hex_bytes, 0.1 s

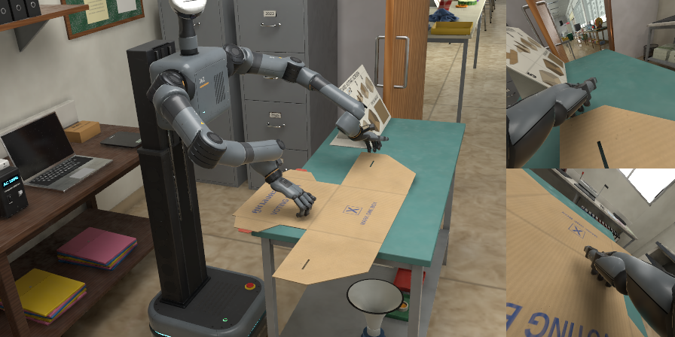R 87 937 1663, 8 100 -5, 79 -10 -60, 0, tips 67 95 80, 27 81 104, 6 83 110, -16 79 106. L 441 902 2039, 36 93 -11, -42 6 -91, 0, tips 66 -95 79, 27 -81 104, 6 -85 111, -16 -82 107. Base. Camera 937, -3 41 91, 100 7 0

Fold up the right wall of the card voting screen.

800800800800800800FFF80080080080080080080080080080080080085C83470C800800800FFF800800800800800800800800800800800800800800800
